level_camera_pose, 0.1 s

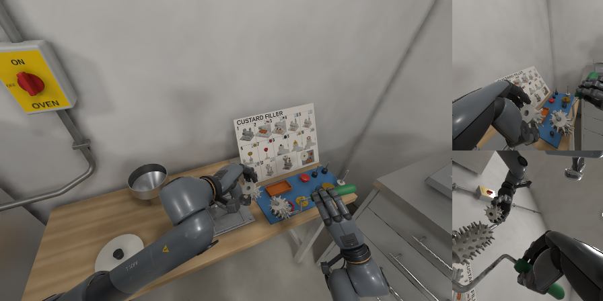R 264 442 327, -14 -15 98, -48 -85 -20, 19, tips 17 25 123, 25 60 125, 6 60 125, -14 60 121. L 63 417 332, 55 82 13, -23 30 -93, 45, tips 16 -16 123, 26 -79 125, 6 -76 124, -13 -42 57. Base. Camera 670, 0 64 77, 100 0 0
R566611332486485598452415480019t500500500i500500500m500500500r500500500 L516604333555582513477530407045t500500500i500500500m500500500r500500500 B500500500

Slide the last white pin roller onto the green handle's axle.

R566610332486485598452414480004t504534487i499483494m500489496r500495498 L517604332555582512477529407031t501486498i499511499m500505499r500501500
